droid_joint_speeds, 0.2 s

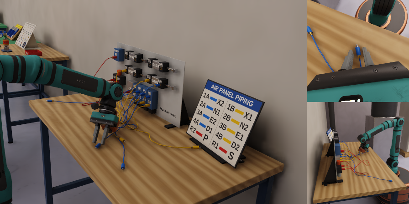R joints -23 -5 118 -14 97 -24, 454 111 26, -35 -42 -84, -76 65 0, 29. Base. Camera 193 -1059 617, 38 87 -32, 92 -38 5

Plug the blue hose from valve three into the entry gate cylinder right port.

[0.01, 0.01, 0.04, 0.00, -0.04, 0.00, 0.74, 0.000, 0.000, 0.00]
